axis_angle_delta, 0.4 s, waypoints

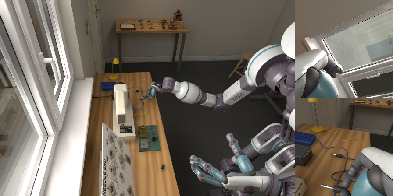R 645 -546 88, 46 6 -89, -5 -99 -10, 2, tips 26 41 133, 27 69 136, 9 56 79. L 573 308 592, 37 -93 6, -90 -34 28, 119, tips 21 14 152, 30 -130 154, 6 -130 154. Base. Camera 858 675 1136, -13 -75 -65, -99 12 5

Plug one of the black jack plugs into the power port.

right position: 3.5 0.8 -4.9; rotation: -0.05 1.00 0.05 3.1; gripper: 0.0; thumb: 0.1 0.9 -0.4; index: 0.1 -0.8 -0.4; middle: 0.0 0.0 0.0
left position: 0.0 0.0 0.0
base: 0.0 0.0 0.0
